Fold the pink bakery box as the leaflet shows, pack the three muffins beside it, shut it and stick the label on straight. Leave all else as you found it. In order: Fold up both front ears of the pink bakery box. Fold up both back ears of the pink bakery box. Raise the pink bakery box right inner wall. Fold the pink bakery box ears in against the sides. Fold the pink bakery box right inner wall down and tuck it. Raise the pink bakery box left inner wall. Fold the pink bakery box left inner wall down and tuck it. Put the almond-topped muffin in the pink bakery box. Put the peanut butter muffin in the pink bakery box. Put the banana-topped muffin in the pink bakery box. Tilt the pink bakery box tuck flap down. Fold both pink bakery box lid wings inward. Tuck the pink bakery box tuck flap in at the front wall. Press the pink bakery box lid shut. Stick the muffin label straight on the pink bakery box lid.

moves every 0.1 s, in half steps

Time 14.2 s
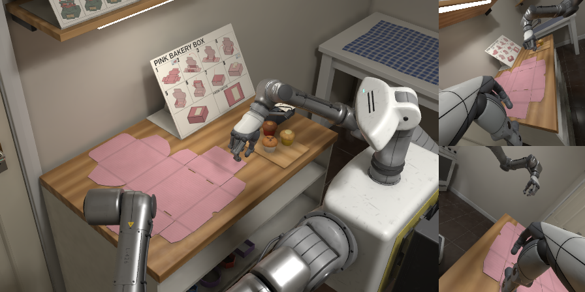C538 R529771576487598484435480427015t516528622i518572624m507547580r489544571e633750593 L457746479504599509489510401015t516472622i518428624m506453580r489457572e472720366

R500520497503500500500t500502499i500497499 L531534566507534501500t500497499i500505499m500500499r500500499
R500520497t500505499i500493498m500500498r500500498 L531534566506534499500t500499500i500501500m501500500
R501520496501500498500t500501500i500499500m500500501r499500500 L531534566506534499500t500498500i500501500m500500501
R500522497i500502501m500500501r500500501 L531536564506534499500i500498500m500500501
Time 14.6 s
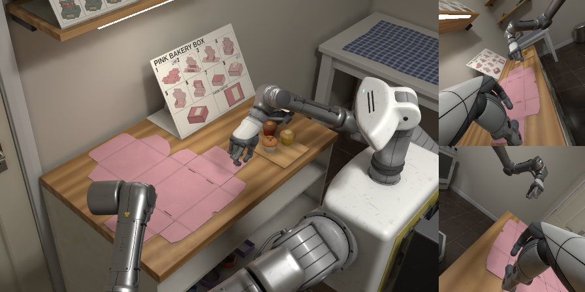C538 R529776575488598486435481427010t517531622i518568623m507547580r489543571e633752592 L463754493508599511464513408012t516470622i518430624m507453580r489457571e465731381

R500520497r500500501 L529538560506534499500t500499500i500499500r500500501
R501520496503500500500 L529544557506534502500
R501520496 L525550551506534502500
R500520497501500498500 L523558542504532501500
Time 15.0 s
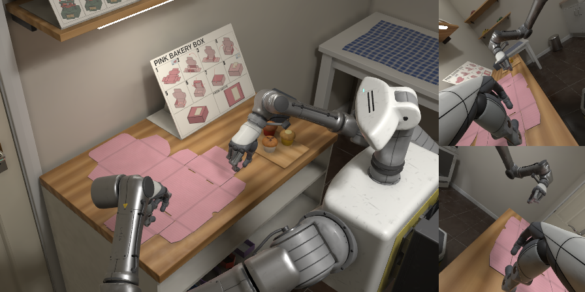C538 R529780575488598487435482426012t516530622i518571624m507547580r489544571e633754591 L468763504510599513444516419012t516470622i518429624m507453580r489457572e463741397

R500520497501500498500 L520564532503526500500
R499520494 L516572521
R499520494 L513576513
R499518494 L511576509502500501500
